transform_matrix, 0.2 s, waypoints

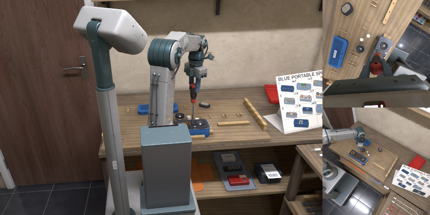R 418 -202 260, 0 2 -100, -87 -50 -1, 31. Base. Camera -734 58 820, 87 -7 -49, -10 -99 -2
matrix: 0.496 -0.869 0.002 0.418 -0.868 -0.495 0.020 -0.202 -0.016 -0.012 -1.000 0.260; gripper: 0.031
base: 0.000 0.000 0.000

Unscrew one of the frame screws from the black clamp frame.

matrix: 0.535 -0.845 0.003 0.418 -0.844 -0.535 0.017 -0.203 -0.012 -0.011 -1.000 0.257; gripper: 0.000
